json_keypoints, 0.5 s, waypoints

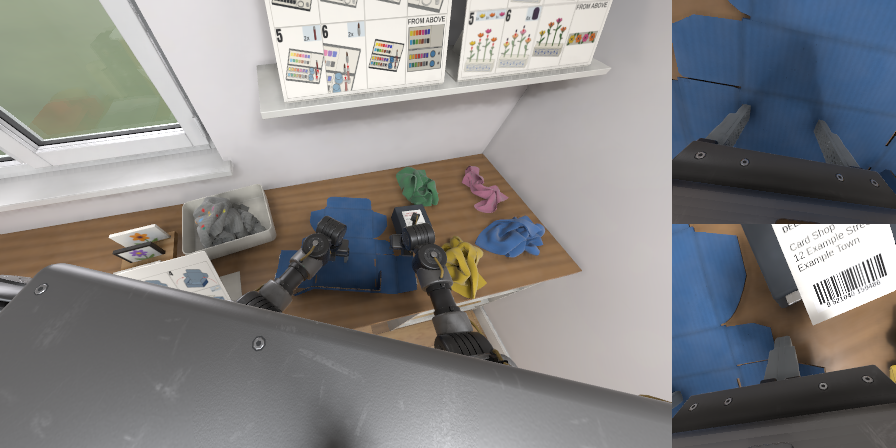R 540 -145 34, 31 5 -95, 15 -99 0, 0. L 449 99 15, 1 0 -100, 9 -100 0, 90. Base. Head 12 58. Camera 115 14 808, 52 11 -85, 21 -98 0
{"right": {"points": [503.2, -151.1, 147.5, 538.7, -135.4, 33.6, 541.7, -155.1, 33.5]}, "left": {"points": [448.4, 98.5, 134.8, 454.4, 43.9, 14.8, 444.2, 153.3, 14.8]}, "base": [0.0, 0.0, 0.000], "head": [0.209, 1.012]}

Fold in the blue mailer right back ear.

{"right": {"points": [502.1, -143.3, 127.3, 537.4, -127.6, 13.2, 540.4, -147.4, 13.2]}, "left": {"points": [447.7, 99.8, 123.7, 452.8, 45.0, 3.7, 442.5, 154.5, 3.7]}, "base": [-0.1, 0.0, 0.000], "head": [0.211, 1.009]}
